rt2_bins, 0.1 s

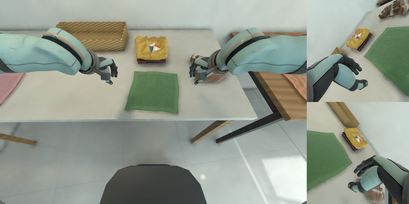R 502 -161 142, 0 0 -100, 98 20 0, 26, tips 13 20 104, 18 59 105, 3 58 105. L 502 159 142, 0 0 -100, -98 20 0, 25, tips 13 -20 104, 18 -58 105, 3 -58 105. Base. Head 0 45. Camera 201 0 467, 51 0 -86, 0 -100 0

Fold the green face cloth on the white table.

0 125 131 126 128 128 125 173 128 128 128 128 128 128 128 128 128 126 126 126 128 128 129 177 128 128 128 128 128 128 128 128 128 128 128 128 128 128
